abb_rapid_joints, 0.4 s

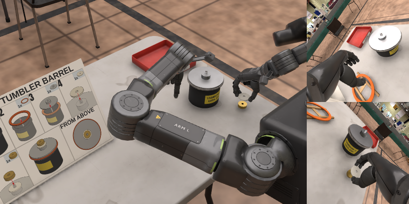R joints 119 68 -121 141 44 -62 77, 416 -214 57, 3 1 -100, 98 17 3, 35, tips 16 21 124, 24 72 125, 7 71 125, -10 43 56, -22 42 51. L joints 115 31 -98 104 75 -62 49, 541 32 148, -2 3 -100, -87 49 3, 60, tips 15 -9 125, 21 -84 125, 4 -85 125, -13 -85 122, -27 -87 109. Torso joints 164. Base. Camera -256 828 1062, 56 -50 -66, -66 -75 1
T_ROB_R: MoveAbsJ [119.0,68.0,-121.1,141.1,44.0,-61.6,77.0], vmax, fine, tool0;
T_ROB_R: g_MoveTo 34.9;
T_ROB_R: Set_thumb [15.8,21.4,124.2];
T_ROB_R: Set_index [24.1,71.8,125.3];
T_ROB_R: Set_middle [6.5,70.7,125.2];
T_ROB_R: Set_ring [-9.9,42.8,55.9];
T_ROB_R: Set_little [-21.7,41.6,50.8];
T_ROB_L: MoveAbsJ [114.9,30.9,-97.5,104.0,74.9,-62.3,49.4], vmax, fine, tool0;
T_ROB_L: g_MoveTo 60.1;
T_ROB_L: Set_thumb [14.7,-9.3,124.7];
T_ROB_L: Set_index [21.0,-84.3,125.3];
T_ROB_L: Set_middle [3.9,-84.6,125.0];
T_ROB_L: Set_ring [-12.7,-85.1,121.9];
T_ROB_L: Set_little [-27.4,-86.7,108.8];
Set_torso [164.2];
Set_base [0.0,0.0,0.0];

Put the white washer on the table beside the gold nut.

T_ROB_R: MoveAbsJ [113.6,67.1,-122.3,139.6,37.1,-59.9,79.8], vmax, fine, tool0;
T_ROB_R: g_MoveTo 20.4;
T_ROB_R: Set_thumb [16.2,33.0,122.0];
T_ROB_R: Set_index [22.7,66.0,124.3];
T_ROB_R: Set_middle [6.5,65.1,123.5];
T_ROB_R: Set_ring [-10.0,43.0,55.8];
T_ROB_R: Set_little [-21.3,41.6,50.7];
T_ROB_L: g_MoveTo 59.6;
T_ROB_L: Set_thumb [14.7,-9.4,124.7];
T_ROB_L: Set_index [20.9,-83.9,124.8];
T_ROB_L: Set_ring [-12.6,-85.2,121.9];
Set_base [0.1,-0.1,0.0];
